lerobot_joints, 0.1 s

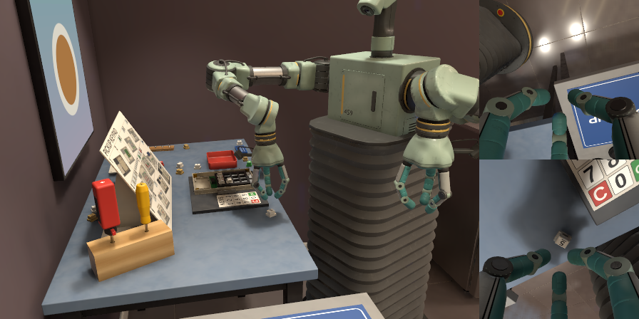R joints 96 24 -104 114 -114 83 65, 418 -36 933, 0 12 -99, -100 -3 0, 23, tips 0 -20 147, 17 10 146, -17 10 146. L joints 82 78 -63 127 -130 134 81, 342 384 1048, 0 0 -100, 17 99 0, 25, tips 0 20 147, 18 -10 147, -18 -10 147. Torso joints 383. Base. Camera 1069 822 1446, -50 -79 -35, -83 55 -4
{"right_j1.pos": 95.5, "right_j2.pos": 23.8, "right_j3.pos": -104.2, "right_j4.pos": 114.4, "right_j5.pos": -114.1, "right_j6.pos": 82.9, "right_j7.pos": 64.7, "right_grip.pos": 17, "right_thumb_x.pos": 0.0, "right_thumb_y.pos": -19.8, "right_thumb_z.pos": 146.8, "right_index_x.pos": 17.3, "right_index_y.pos": 9.8, "right_index_z.pos": 146.5, "right_middle_x.pos": -16.8, "right_middle_y.pos": 9.9, "right_middle_z.pos": 146.2, "left_j1.pos": 81.8, "left_j2.pos": 77.8, "left_j3.pos": -63.3, "left_j4.pos": 126.9, "left_j5.pos": -129.6, "left_j6.pos": 133.9, "left_j7.pos": 80.7, "left_grip.pos": 18, "left_thumb_x.pos": 0.0, "left_thumb_y.pos": 20.4, "left_thumb_z.pos": 147.0, "left_index_x.pos": 18.1, "left_index_y.pos": -10.4, "left_index_z.pos": 146.7, "left_middle_x.pos": -17.8, "left_middle_y.pos": -9.9, "left_middle_z.pos": 146.7, "t1.pos": 382.5, "forward.pos": 0.0, "left.pos": 0.0, "turn_left.pos": 0.0}

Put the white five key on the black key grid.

{"right_j1.pos": 94.2, "right_j2.pos": 23.7, "right_j3.pos": -104.9, "right_j4.pos": 113.9, "right_j5.pos": -115.3, "right_j6.pos": 82.0, "right_j7.pos": 64.9, "right_grip.pos": 22, "right_thumb_x.pos": 0.0, "right_thumb_y.pos": -23.8, "right_thumb_z.pos": 146.8, "right_index_x.pos": 20.3, "right_index_y.pos": 11.8, "right_index_z.pos": 146.5, "right_middle_x.pos": -20.8, "right_middle_y.pos": 11.9, "right_middle_z.pos": 146.2, "left_j1.pos": 81.8, "left_j2.pos": 77.7, "left_j3.pos": -63.3, "left_j4.pos": 126.9, "left_j5.pos": -129.6, "left_j6.pos": 133.9, "left_j7.pos": 80.8, "left_grip.pos": 18, "left_thumb_x.pos": 0.0, "left_thumb_y.pos": 20.5, "left_thumb_z.pos": 147.0, "left_index_x.pos": 18.0, "left_index_y.pos": -10.4, "left_index_z.pos": 146.8, "left_middle_x.pos": -17.1, "left_middle_y.pos": -9.7, "left_middle_z.pos": 146.9, "t1.pos": 382.5, "forward.pos": 0.0, "left.pos": 0.0, "turn_left.pos": 0.0}
